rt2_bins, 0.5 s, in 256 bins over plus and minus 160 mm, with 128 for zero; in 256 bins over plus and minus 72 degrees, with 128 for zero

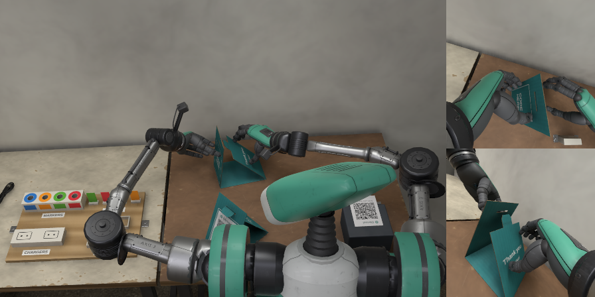R 607 213 90, 16 49 -86, 68 57 45, 71, tips 15 4 124, 21 89 126, 4 90 125, -12 90 122, -28 91 108. L 580 306 112, 6 -82 -58, -82 -37 44, 71, tips 14 -4 124, 21 -90 125, 4 -90 125, -12 -90 122, -27 -92 108. Base. Camera -584 77 1247, 71 12 -69, 11 -99 -7

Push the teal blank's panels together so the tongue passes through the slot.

0 128 127 129 129 128 128 67 129 128 128 128 128 128 128 128 128 128 128 128 128 128 128 131 121 127 136 131 128 66 128 128 128 128 128 128 128 128 128 128 128 128 128 128 128 128 128 128
